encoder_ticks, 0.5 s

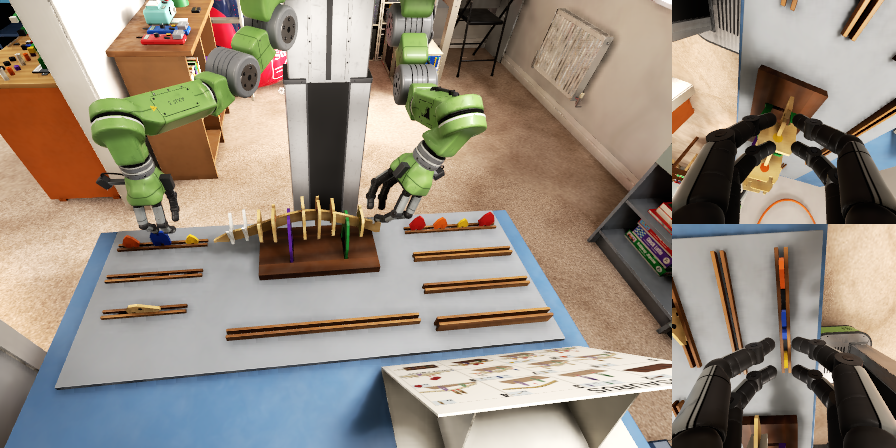R joints 35 -27 85 43 136 126 -78, 406 -420 98, 0 0 -100, -100 2 0, 18, tips 18 -17 147, 18 17 146, -18 17 146, -18 -17 146. L joints -2 -24 71 66 82 -139 -95, 455 67 148, 0 -46 -89, 94 30 -15, 17, tips 18 17 147, 18 -16 147, -18 -17 146, -18 17 146. Torso joints 747. Base. Camera 987 -115 698, -67 10 -74, 11 99 4
2441,1743,3019,2535,3592,3484,1163,18,18,-17,147,18,17,146,-18,17,146,-18,-17,146,2022,1770,2854,2796,2985,466,972,17,18,17,147,18,-16,147,-18,-17,146,-18,17,146,747,0,0,2048

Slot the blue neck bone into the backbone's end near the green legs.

2443,1753,2989,2551,3593,3479,1152,18,18,-16,146,18,17,146,-18,17,146,-18,-17,146,2112,1790,2747,2802,3006,538,630,17,18,16,146,18,-16,146,-18,-17,146,-18,16,146,746,0,0,2048
